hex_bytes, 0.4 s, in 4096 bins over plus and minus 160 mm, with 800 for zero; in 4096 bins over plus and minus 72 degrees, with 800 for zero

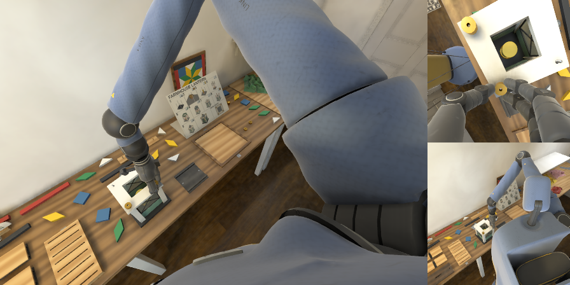R -249 693 349, 0 100 0, -32 0 95, 14, tips 0 -18 176, 15 19 177, -15 18 178. Base. Camera 901, 0 77 64, 100 0 0

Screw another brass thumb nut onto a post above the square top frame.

816808803807800CABFF98008307ED8007DA7F18007E17F1800802801
